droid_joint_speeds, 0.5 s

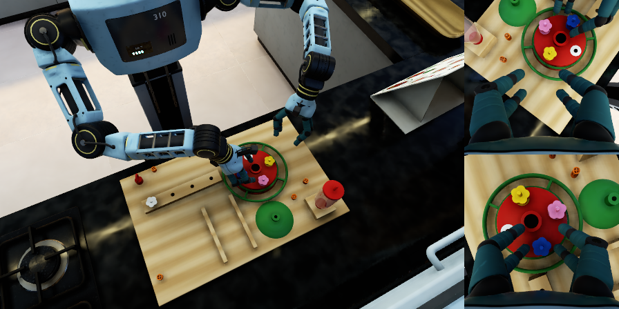R joints 54 5 -63 81 -127 74 -96, 500 120 70, 17 45 -88, 93 -36 0, 49, tips 19 -33 131, 19 33 131, -19 28 130, -19 -28 130. L joints 22 78 -26 116 -89 63 -116, 464 283 119, 30 -41 -86, -81 -59 0, 50, tips 19 33 131, 19 -33 131, -19 -33 131, -19 33 131. Torso joints 794. Base. Camera 805 -77 880, -41 20 -89, 42 91 1

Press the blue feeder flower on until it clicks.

[0.06, 0.00, 0.03, 0.04, 0.04, 0.07, 0.02, 0.56, 0.000, 0.000, 0.000, 0.000, 0.000, 0.000, 0.000, 0.000, 0.000, 0.000, -0.002, 0.001, 0.00, 0.00, 0.00, 0.00, 0.00, 0.00, 0.00, 0.55, 0.000, 0.000, 0.000, 0.000, 0.000, 0.000, 0.000, 0.000, 0.000, 0.000, 0.000, 0.000, 0.000, 0.000, 0.000, 0.000]
